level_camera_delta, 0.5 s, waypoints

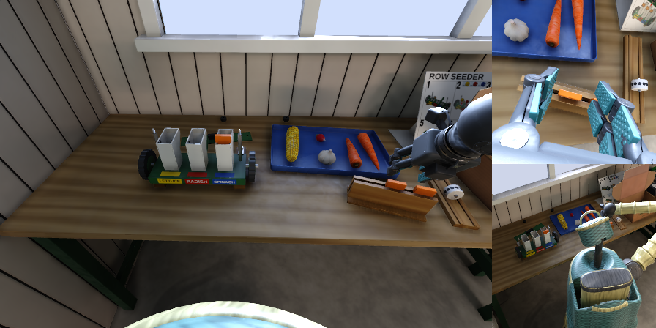R 385 350 375, 17 84 52, 94 1 -33, 54. Base. Camera 495, 0 67 74, 100 0 0

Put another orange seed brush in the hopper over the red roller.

R506545518 B500500500
